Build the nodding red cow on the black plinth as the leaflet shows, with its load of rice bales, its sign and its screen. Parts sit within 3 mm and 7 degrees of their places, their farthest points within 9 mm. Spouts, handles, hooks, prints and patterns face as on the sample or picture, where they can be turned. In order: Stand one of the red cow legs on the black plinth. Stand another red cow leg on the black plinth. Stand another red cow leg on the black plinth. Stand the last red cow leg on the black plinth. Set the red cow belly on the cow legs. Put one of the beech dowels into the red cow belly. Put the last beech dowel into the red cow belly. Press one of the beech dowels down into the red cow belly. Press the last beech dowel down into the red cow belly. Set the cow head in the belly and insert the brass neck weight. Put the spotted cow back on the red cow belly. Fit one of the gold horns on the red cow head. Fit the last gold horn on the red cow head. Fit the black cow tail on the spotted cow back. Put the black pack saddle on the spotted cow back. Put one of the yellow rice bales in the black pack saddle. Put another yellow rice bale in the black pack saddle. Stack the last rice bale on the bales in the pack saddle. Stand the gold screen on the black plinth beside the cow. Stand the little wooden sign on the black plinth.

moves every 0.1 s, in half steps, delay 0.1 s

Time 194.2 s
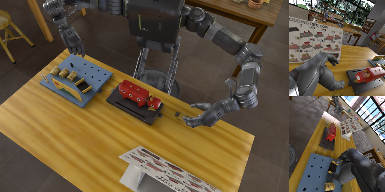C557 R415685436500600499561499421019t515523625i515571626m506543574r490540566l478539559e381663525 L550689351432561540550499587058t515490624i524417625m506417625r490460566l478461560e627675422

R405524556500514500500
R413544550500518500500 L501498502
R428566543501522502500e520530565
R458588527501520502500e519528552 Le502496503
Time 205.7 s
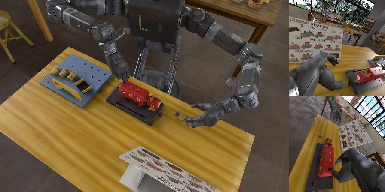C557 R477684396500600502557502418009t515530624i516564625m507543567r490541560l479540554e400641463 L550689351431561540550499587058t515490624i524417625m506417625r490460566l478461560e627675422

Rm499501504r500498503l501498503
Rr500499503
Rt500499501m500500502l500500502
Rt500498501i500502501m500500502
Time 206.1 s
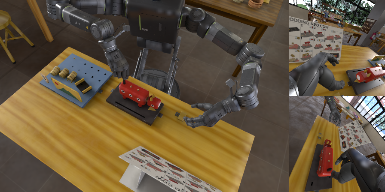C557 R477683396500600502557502418011t515529624i515565625m506544573r490539564l479538558e400641463 L550689351432561540550499587058t515490624i524417625m506417625r490460566l478461560e627675422

Rt500490502i500512502m500500512
Rt500477502i502525502m498514535r500500501
Rt500466499i506533499m498536547r500501501
Rt500469497i505525498m498554537r500501501l500501501
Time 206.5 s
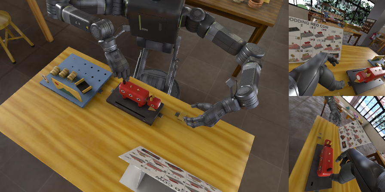C557 R477683396500600502557502418051t515507626i517590628m504556608r490539565l479538558e400641463 L550689351432561540550499587058t515490624i524417625m506417625r490460566l478461560e627675422

Ri506516497m502549517r500501501
Rm502529503
Rm502513499
Rm501504500
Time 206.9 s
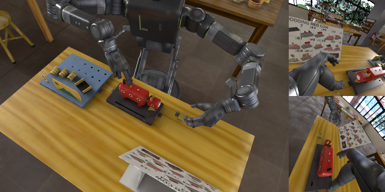C557 R477683396500600502557502418096t515488623i523605624m506605625r490540566l478539559e400641463 L550689351432561540550499587058t515490624i524417625m506417625r490460566l478461560e627675422

R492494503500498500500t500505501i500493501m500493500
R482486505500494500500t500511501i500487501m500488500
R459496507499494498500t500515501i500486501m500488500e477508527
R432522512497494499500t500513500i501489500m500488500
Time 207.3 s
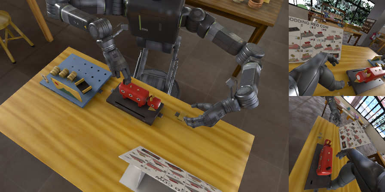C557 R473682397500600502560501420080t515498624i523593626m506595625r490540566l478539559e398642466 L550689350431561540550499587058t515490624i524417625m506417625r490460566l478461560e627675422

R413546515498494501500t500512500i500489500m500488500
R405556515500494500500t500513500i500489500m500488500
R408556516500496500500t500513500i500489500m500488500
R411556516500496500500t500511500i500488500m500488500
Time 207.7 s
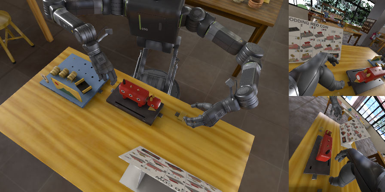C557 R454693399500600501563501422051t515514624i523580626m506580625r490540566l478539559e389651477 L550689351432561540550499587058t515490624i524417625m506417625r490460566l478461560e627675422

R410558515t500510500i500488500m500488500e471538554
R410560515498496501500t500508500i500494500m500495500e477530550
R411560514498496501500t500502500i500496500m500495500
R411560514500494500500t500503500m500498500
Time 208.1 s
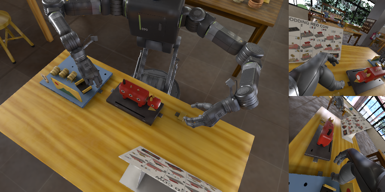C557 R436706402500600501565501424030t515524624i524569626m506570625r490540566l478539559e383659488 L550689351432561540550499587058t515490624i524417625m506417625r490460566l478461560e627675422

R429556512500494500500t500502499i500497499m500497499
R453550508498494501500t500501500i500499500m500499500
R477534505498496501500t500501500
R492514503i500501500
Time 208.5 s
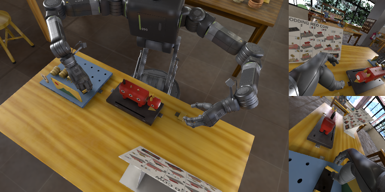C557 R425716404500600500568500427027t515525624i524567626m506568625r490540566l478539559e382664493 L550689351432561540550499587058t515490624i524417625m506417625r490460566l478461560e627675422

hold
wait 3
R503498501
hold
hold
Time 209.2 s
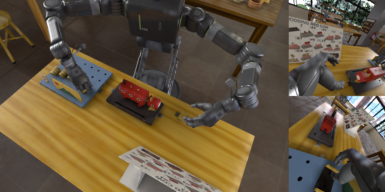C557 R425716403500600500568500427027t515526624i524568625m506568625r490540566l478539559e382664493 L550689351432561540550499587058t515490624i524417625m506417625r490460566l478461560e627675422

hold
R501506502t500505500i500496500m500495500
R502516503
R500522504i500496500m500495500
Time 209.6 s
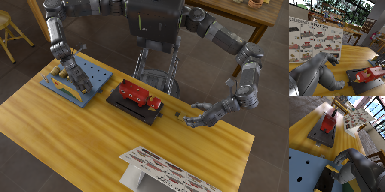C557 R425718403500600500568500427020t515529624i524565625m506564625r490540566l478539559e382665492 L550689351432561540550499587058t515490624i524417625m506417625r490460566l478461560e627675422

R499518503t500504500i500495500m500495500
R498508501t500504500m500495500
R501502502t500504500i500495500m500495500
Rt500504500i500495500m500494500
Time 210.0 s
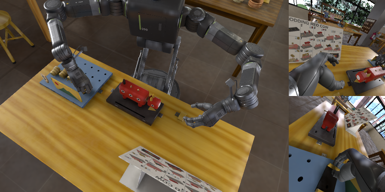C557 R425721404500600500568500427010t515534624i524560625m506558626r490540566l478539559e382666493 L550689351432561540550499587058t515490624i524417625m506417625r490460566l478461560e627675422

Rt500504500i500495500m500495500
Rt500504500i500495500m500494500
Rt499500500i500495500m500499499
Rt500501500i500497500m500498499
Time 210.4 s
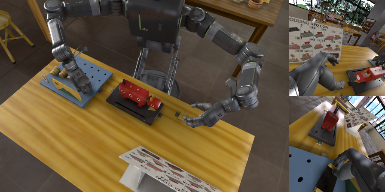C557 R425721404500600500568500427003t515535625i524555626m506553626r490540566l478539559e382666493 L550689351432561540550499587058t515490624i524417625m506417625r490460566l478461560e627675422

Rt500508497i499497498m500496497r500500499
Rt502516495i499496498m500493497r500500497l501500497
Rt502520493i498494497m499492496
Rt502518493r500500497
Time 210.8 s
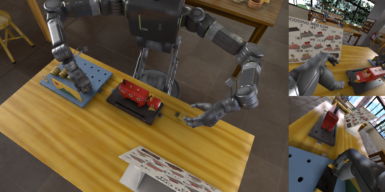C557 R425721404500600500568500427001t515537624i524554625m507553625r490540563l479539557e382666493 L550689351432561540550499587058t515490624i524417625m506417625r490460566l478461560e627675422

Ri498492497m499491496r500500497l501501498
Rt502516494l501501498
Rr500500497l500500498
Rt501516494r500500497l500500498
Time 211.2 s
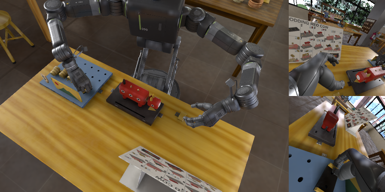C557 R425721404500600500568500427001t516538624i523554625m507553625r490540560l479540555e382666493 L550689351432561540550499587058t515490624i524417625m506417625r490460566l478461560e627675422

hold
R498494501r500501498l500501498
R498472501500498500500
R499446503500496500500
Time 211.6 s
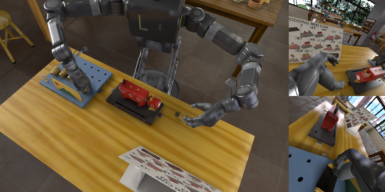C557 R425719404500600500568500427001t516538624i523554625m507553625r491541558l479541552e382666493 L550689351432561540550499587058t515490624i524417625m506417625r490460566l478461560e627675422

R501418502499496498500r499501499l500501499e502470499
R501398502500494500500
R506390501500492500500
R515392498500490500500r500501499
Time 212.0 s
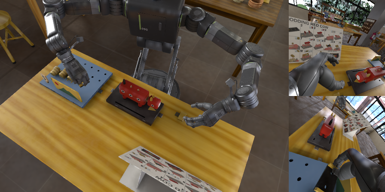C557 R426700404500600500571500430001t516538624i523554625m507553625r490542557l478542552e382659492 L550689351432561540550499587058t515490624i524417625m506417625r490460566l478461560e627674422

R537402491500490500500
R562416486502488499500e521458451
R584438480502490499500
R596456477500492500500
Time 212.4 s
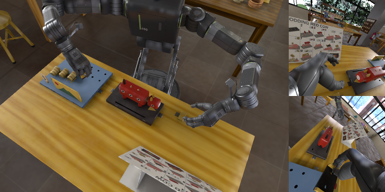C557 R437683400501600500577500436001t516538624i523554625m507553625r490542556l478542551e386652483 L550689351432561540550499587058t515490624i524417625m506417625r490460566l478461560e627674422

R601474476500492500500
R604482474500492500500e539474435
R606490473500494500500e545474433
R604494474500496500500e549474436
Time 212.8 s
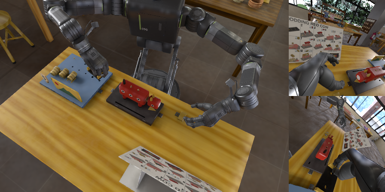C557 R459679395500600501580501440001t516538624i523554625m507553625r490542556l478542551e394646469 L550689351432561540550499587058t515490624i524417625m506417625r490460566l478461560e627675422

R605498476499496498500e552484436
R605500476499494498500e556484439
R604504474499494498500
R604506474497494499500
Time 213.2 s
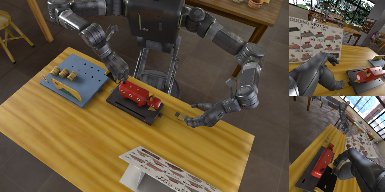C557 R481679389500600501582500443001t516538624i523554625m507553625r490542556l478542551e406643456 L550689351431561540550499587058t515490624i524417625m506417625r490460566l478461560e627674422

R598518475498492501500
R584528480500488500500e562508449
R550542489
R518546498499496498500
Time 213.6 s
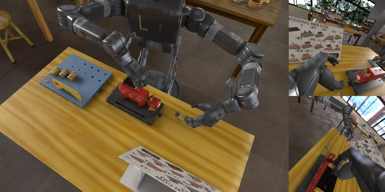C557 R498685384500600501586501448001t516538624i523554625m507553625r490542556l478542551e418644446 L550689350431561540550499587058t515490624i524417625m506417625r490460566l478461560e627674422

R499530503
R495510503
hold
R500498504
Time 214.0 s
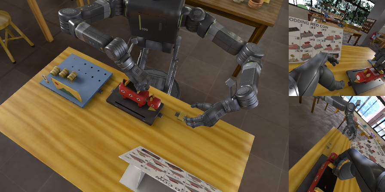C557 R498690384500600501586500449001t516538624i523554625m507553625r490542556l478542551e417646445 L550689351432561540550499587058t515490624i524417625m506417625r490460566l478461560e627674422

hold
R498500504497494499500
R496504505495486496500
R496506505494484494500
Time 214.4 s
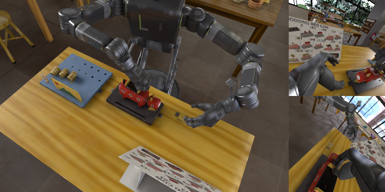C557 R498690384501600499588499453001t516538624i523554625m507553625r490542556l478542551e416648445 L550689351431561540550499587058t515490624i524417625m506417625r490460566l478461560e627674422

R498504504
R498502504
R499504503
R498504501
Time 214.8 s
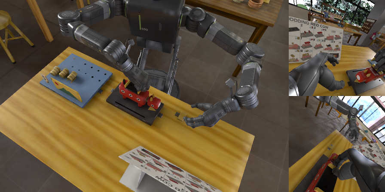C557 R498692385503600498590496456001t516538624i523554625m507553625r490542556l478542551e415650445 L550689351432561540550499587058t515490624i524417625m506417625r490460566l478461560e627674422

R498504501
hold
R499500503
hold
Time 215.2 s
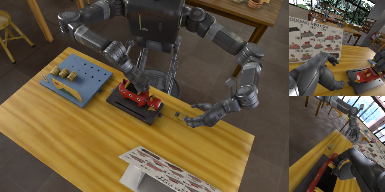C557 R498692384503600498590496456001t516538624i523554625m507553625r490542556l478542551e415651445 L550689351432561540550499587058t515490624i524417625m506417625r490460566l478461560e627674422

hold
hold
R498498504
hold
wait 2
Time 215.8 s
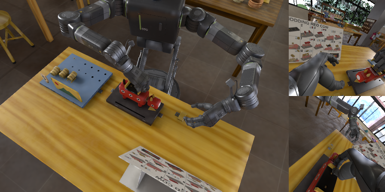C557 R498693385503600498590496456001t516538624i523554625m507553625r490542556l478542551e415651445 L550689351432561540550499587058t515490624i524417625m506417625r490460566l478461560e627674422

R498498504
R498500504
R498502501499500498500
hold
hold
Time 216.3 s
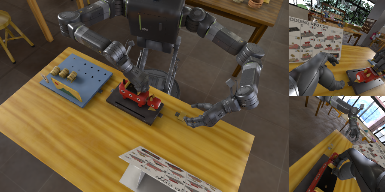C557 R498693384504600497590496456001t516538624i523554625m507553625r490542556l478542551e415651446 L550689351431561540550499587058t515490624i524417625m506417625r490460566l478461560e627674422

hold
Rt500508497i499496498m499496498
Rt499500500i500499500m500499500
Rt500499500i500501500m500501500
R498498504t500499500i500502500m500502500
Rt500499500i500503500m500503500
R499496503t500498500i500503500m500503500
R499486503t500496500i500505500m500507500r500500503l500499501
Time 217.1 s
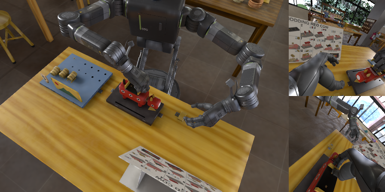C557 R498693385503600497590496456008t515534624i524558626m507557626r490542556l478542551e415651446 L550689351432561540550499587058t515490624i524417625m506417625r490460566l478461560e627675422

R498472504t500497500m500505500r500499504l501497503
R498462504t500499500r500497504l500498505e506480501
R498460504r500498505l500499503e506480501
R499474506r500499505l500500502e504484502
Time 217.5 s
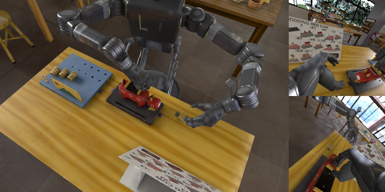C557 R498686385504600497590496456014t515532624i523562625m507561626r490540562l478539556e415648446 L550689351431561540550499587058t515490624i524417625m506417625r490460566l478461560e627675422

Rl501500502
Rr500500502
Rr500500502l500500502
R498498501l500500502
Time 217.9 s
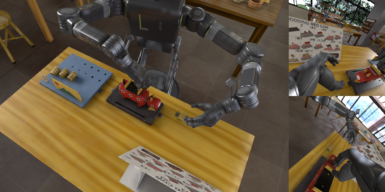C557 R498686385504600497590496456014t515533624i523562625m507561626r490540566l479539558e415647446 L550689351432561540550499587058t515490624i524417625m506417625r490460566l478461560e627674422

R498490501500504500500t500495500i500505500m500505500
R498478504500512500500t500489500i500511500m500511500
R486476509500524500500t500484500i500515500m500516500
R467484516500534500500t500482500i500517500m500517500
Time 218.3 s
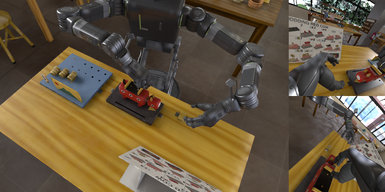C557 R497683385503600497586496449033t515523624i524572626m507571626r490540566l479539559e415644448 L550689350431561540550499587058t515490624i524417625m506417625r490460566l478461560e627674422

R443496527500540500500t500482500i500517500m500518500
R419502537500540500500t500485500i500514500m500514500e443478563
R402508543502538499500e431488577
R395512548502532499500e434498580
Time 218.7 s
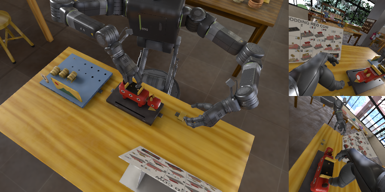C557 R482683392503600497568496427071t515504625i524590626m507590626r490540566l479539559e403640461 L550689351432561540550499587058t515490624i524417625m506417625r490460566l478461560e627675422

R394514549501530502500
R394514549501530502500
R395514548503532501500
R394516546503536501500
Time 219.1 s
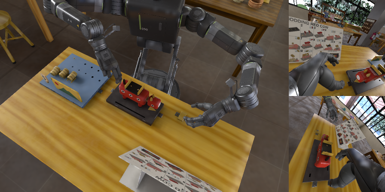C557 R460687401502600497550496414073t515502624i524591626m507591626r490540566l479539559e390643479 L550689351431561540550499587058t515490624i524417625m506417625r490460566l478461560e627674422

R396516545503538501500e461518588
R397516547501540502500
R397516547501538502500
R397516547503536501500
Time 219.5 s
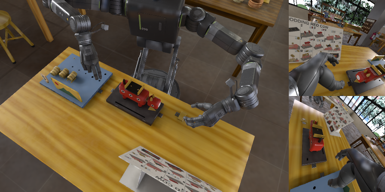C557 R438690411501600497524497403073t515502624i524591626m507591626r490540566l479539559e383648498 L550689351431561540550499587058t515490624i524417625m506417625r490460566l478461560e627674422

R394518546503534501500
R394520546501532502500
R397524547501534502500
R402528543501538502500
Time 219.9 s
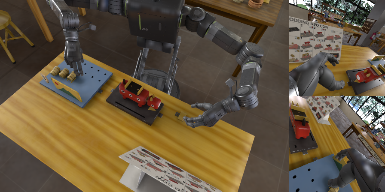C557 R416695420501600498500498400073t515502624i524591626m507591626r490540566l479539559e380658515 L550689351432561540550499587058t515490624i524417625m506417625r490460566l478461560e627674422

R416532539503540501500
R434534530502540499500
R454540520501540502500
R473550513501540502500
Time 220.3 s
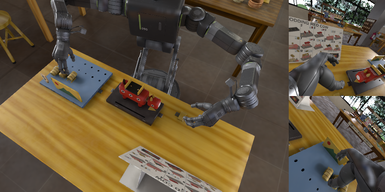C557 R402703426501600499471499404073t515502624i524591626m507591626r490540566l479539559e381663524 L550689351432561540550499587058t515490624i524417625m506417625r490460566l478461560e627674422

R490556506501536502500
R498558504500528500500
R501544502500516500500
R501520502
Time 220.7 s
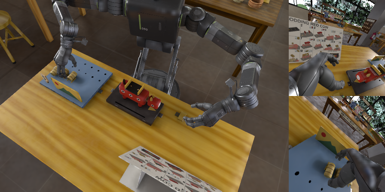C557 R400715427500600500452500412073t515502624i524591626m507591626r490540566l479539559e380664522 L550689351432561540550499587058t515490624i524417625m506417625r490460566l478461560e627674422

hold
R501498502
hold
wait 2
R501506502t500505500i500496500m500495500
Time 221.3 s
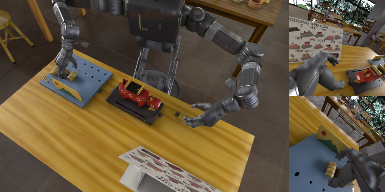C557 R400715427500600500452500412073t515502624i524591626m507591626r490540566l479539559e380664522 L550689351432561540550499587058t515490624i524417625m506417625r490460566l478461560e627674422

R501516502
R499524503503500501500i500496500m500495500
R499526503t500504500i500496500m500495500
R501522502500500500500t500504500i500496500m500495500
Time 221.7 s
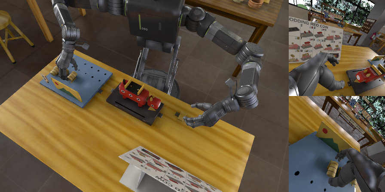C557 R400720427500600501452501412063t515507624i524586626m507585626r490540566l479539559e380665521 L550689351432561540550499587058t515490624i524417625m506417625r490460566l478461560e627674422

R501514502t500504500i500496500m500494500
Rt500504500i500496500m500494500
Rt500504500i500495500m500494499
Rt500504500i500495500m500494499
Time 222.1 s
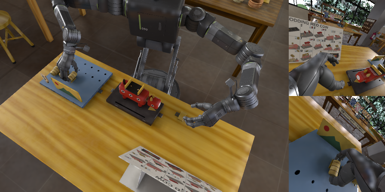C557 R400722427500600501452501412050t515513625i523580626m507577625r490540566l479539559e380665521 L550689351432561540550499587058t515490624i524417625m506417625r490460566l478461560e627674422

Rt500504500i500495500m500494500
Rt500499500i500495500m499500500
Ri500495500m500501500
Ri500494500
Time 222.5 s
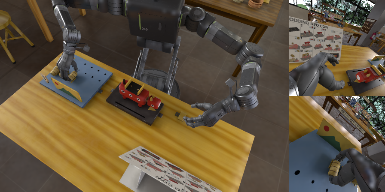C557 R400722427500600501452501412048t515512625i524575626m506576626r490540566l479539559e380665521 L550689351432561540550499587058t515490624i524417625m506417625r490460566l478461560e627674422

Rt500505500i500499500m500497500
Rt500510499i500498499m500495499r500501498l500500499
Rt501515499i500497499m500493499r500500497l501500497
Ri499495499r500500497
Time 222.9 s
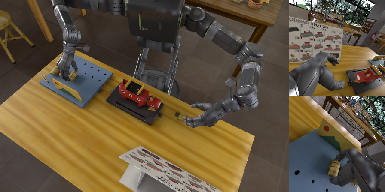C557 R400722427500600501452501412046t515514624i524575625m506575626r490540565l479539558e380665521 L550689351432561540550499587058t515490624i524417625m506417625r490460566l478461560e627674422

Ri499493499m500493498r500500497l501501497
Rr500500497l501501498
Rr500500497l500500498
Rr500500497l500500498
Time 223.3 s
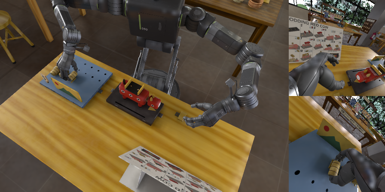C557 R400722427500600501452501412045t515514625i524574625m507574625r490540561l479540555e380665521 L550689351432561540550499587058t515490624i524417625m506417625r490460566l478461560e627674422

hold
R501494502t501513498r500501497l500501498
R501474502
R501448502
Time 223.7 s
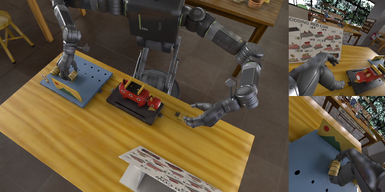C557 R400720427500600501452500412045t516514625i524574625m507574625r490541558l479540552e380665521 L550689351432561540550499587058t515490624i524417625m506417625r490460566l478461560e627674422

R499420503r499501498l500501499
R501400502
R504392500500502500500
R512392497r500502499
